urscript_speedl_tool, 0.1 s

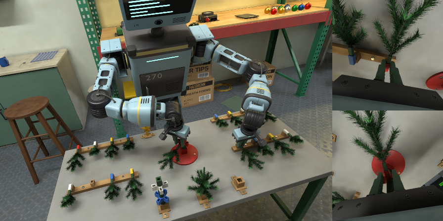R 6 657 681, 9 99 14, -85 0 52, 25. L 312 714 702, -6 97 25, -97 0 -25, 13. Base. Camera 769, -5 56 83, 100 9 0

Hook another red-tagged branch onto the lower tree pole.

speedl(in_tool([0.003, -0.003, -0.006, 0.00, 0.00, 0.00]), a=5) # right
rq_move(186) # right
speedl(in_tool([0.000, 0.000, 0.000, 0.00, 0.00, 0.00]), a=5) # left
rq_move(255) # left
set_base([0.000, 0.000, 0.00])
